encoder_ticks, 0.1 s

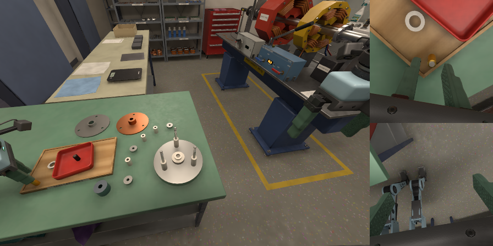R joints 130 65 -74 122 -68 111 -117, 376 -300 231, -1 0 -100, 0 -100 0, 110. L joints 122 88 -97 119 -90 89 -12, 380 451 62, 0 0 -100, -68 -73 0, 30. Torso joints 420. Base. Camera 189 -3 450, 71 -2 -70, -3 -100 0
3522,2782,1205,3440,1274,3305,714,110,3436,3049,940,3402,1024,3064,1911,30,420,0,0,2048

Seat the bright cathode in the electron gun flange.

3523,2782,1205,3440,1274,3305,714,110,3418,3057,930,3408,1009,3040,1910,30,419,0,0,2048
